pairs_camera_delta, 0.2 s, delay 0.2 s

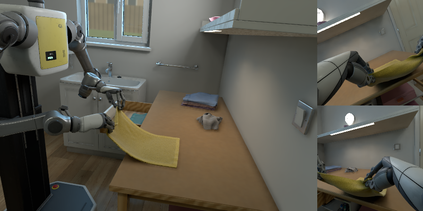R -219 92 959, 39 38 84, 90 -37 -25, 0, tips 18 46 134, 27 58 136, 4 52 136, -11 46 129. L -210 13 1153, 37 93 0, -90 36 24, 0, tips 17 -42 135, 26 -54 136, 4 -52 135, -11 -51 132. Base. Camera 1363, 8 -94 -33

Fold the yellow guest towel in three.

R: position x=+10 y=+1 z=+0 rotation rx=+0.8 ry=-2.9 rz=+8.6 thumb thumb_x=+4 thumb_y=+33 thumb_z=-18 index index_x=-7 index_y=-21 index_z=-10 middle middle_x=+2 middle_y=-11 middle_z=-6 ring ring_x=+0 ring_y=+0 ring_z=+0 | L: position x=+18 y=+2 z=+2 rotation rx=+1.0 ry=-2.2 rz=+8.1 grip=+1 thumb thumb_x=+5 thumb_y=-35 thumb_z=-17 index index_x=-6 index_y=+21 index_z=-10 middle middle_x=+2 middle_y=+10 middle_z=-5 ring ring_x=+0 ring_y=-1 ring_z=+0 | base forward=+0 left=+0 turn_left=+0.0
